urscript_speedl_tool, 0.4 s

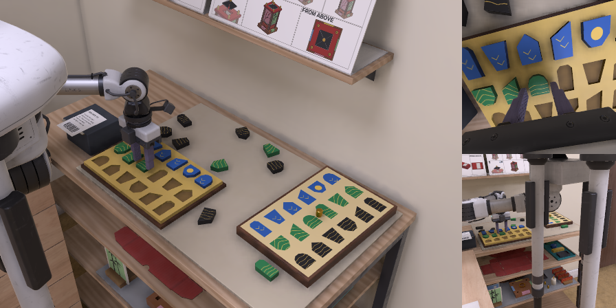R -223 866 1107, 0 100 -1, 72 -1 -70, 42. Base. Camera 1722, 0 61 79, 100 -1 0

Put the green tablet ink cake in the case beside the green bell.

speedl(in_tool([-0.001, 0.008, -0.007, 0.00, 0.00, -0.03]), a=5)
rq_move(158)
set_base([0.000, 0.000, 0.000])
